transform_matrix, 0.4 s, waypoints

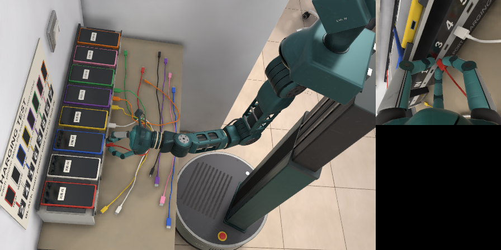R 496 276 69, 79 29 -54, -51 -18 -84, 20, tips 0 -17 152, 16 9 153, -17 10 153. Base. Camera 205 733 1228, 7 -49 -87, -89 -41 17
matrix: 0.340 -0.506 0.793 0.496 -0.941 -0.177 0.290 0.276 -0.006 -0.844 -0.536 0.069; gripper: 0.020; thumb: 0.000 -0.017 0.152; index: 0.016 0.009 0.153; middle: -0.017 0.010 0.153
base: 0.000 0.000 0.000

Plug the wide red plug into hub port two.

matrix: 0.384 -0.497 0.778 0.481 -0.923 -0.201 0.327 0.269 -0.006 -0.844 -0.536 0.066; gripper: 0.021; thumb: 0.000 -0.019 0.153; middle: -0.016 0.009 0.152
base: 0.000 0.000 0.001
